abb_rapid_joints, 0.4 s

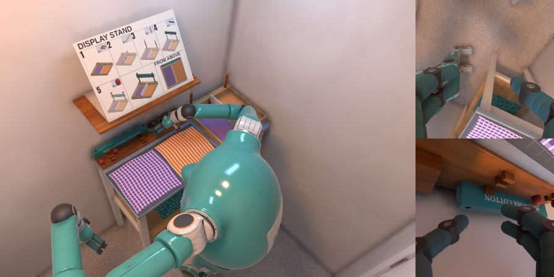R joints 17 59 -13 125 38 -58 -57, 495 -282 93, 73 22 -65, -25 97 4, 38, tips 0 -28 145, 12 27 147, -12 27 147. L joints 76 92 -68 117 -76 84 41, 362 343 148, -14 -6 -99, 99 -1 -14, 60, tips 0 39 146, 12 -38 146, -12 -38 146. Torso joints 471. Base. Camera -100 565 1270, 21 -60 -77, -90 -42 8
T_ROB_R: MoveAbsJ [16.8,59.0,-12.8,125.3,37.6,-57.5,-57.3], vmax, fine, tool0;
T_ROB_R: g_MoveTo 37.8;
T_ROB_R: Set_thumb [0.0,-27.9,145.4];
T_ROB_R: Set_index [11.5,26.8,146.8];
T_ROB_R: Set_middle [-11.5,27.2,146.8];
T_ROB_L: MoveAbsJ [76.4,92.3,-67.9,116.9,-75.9,83.6,41.1], vmax, fine, tool0;
T_ROB_L: g_MoveTo 60.0;
T_ROB_L: Set_thumb [0.0,39.1,145.6];
T_ROB_L: Set_index [11.5,-38.0,146.4];
T_ROB_L: Set_middle [-11.5,-38.0,146.4];
Set_torso [471.2];
Set_base [0.0,0.0,0.0];

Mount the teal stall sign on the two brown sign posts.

T_ROB_R: MoveAbsJ [34.8,59.6,-27.5,121.4,36.0,-73.5,-70.7], vmax, fine, tool0;
T_ROB_R: g_MoveTo 37.7;
T_ROB_R: Set_thumb [0.0,-27.5,145.3];
T_ROB_R: Set_index [11.5,26.5,146.7];
T_ROB_R: Set_middle [-11.5,27.2,146.7];
T_ROB_L: MoveAbsJ [76.4,92.3,-67.9,116.8,-75.9,83.5,41.1], vmax, fine, tool0;
T_ROB_L: g_MoveTo 60.6;
T_ROB_L: Set_thumb [0.0,39.4,145.6];
T_ROB_L: Set_index [11.5,-38.4,146.5];
T_ROB_L: Set_middle [-11.5,-38.4,146.5];
Set_base [0.0,-0.1,0.0];
